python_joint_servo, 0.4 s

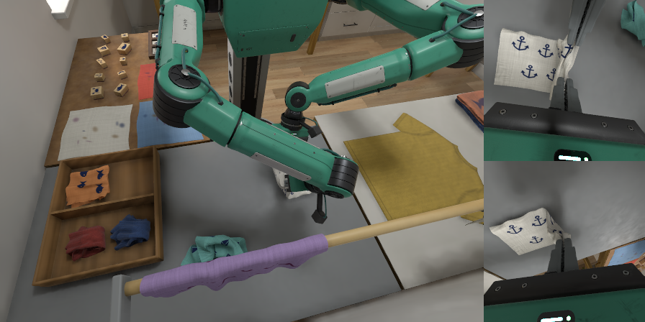R joints 88 11 -109 72 -70 94 -118, 571 -53 103, -42 -19 -89, 0 -98 22, 2. L joints 95 12 -118 117 -129 62 -58, 490 -48 104, 42 -20 -89, 0 -98 22, 2. Torso joints 651. Base. Camera 826 -283 719, -50 15 -85, 24 97 3
right.servo_j([1.534, 0.195, -1.899, 1.263, -1.228, 1.635, -2.063])
right.gripper.move(0.002)
left.servo_j([1.659, 0.216, -2.058, 2.034, -2.252, 1.088, -1.010])
left.gripper.move(0.002)
torso.move(0.651)
base.move(0.000, 0.000, 0.000)

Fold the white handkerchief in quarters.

right.servo_j([1.507, 0.030, -1.952, 1.098, -1.228, 1.693, -2.031])
right.gripper.move(0.003)
left.servo_j([1.596, 0.379, -2.092, 2.100, -2.435, 0.980, -0.974])
torso.move(0.654)
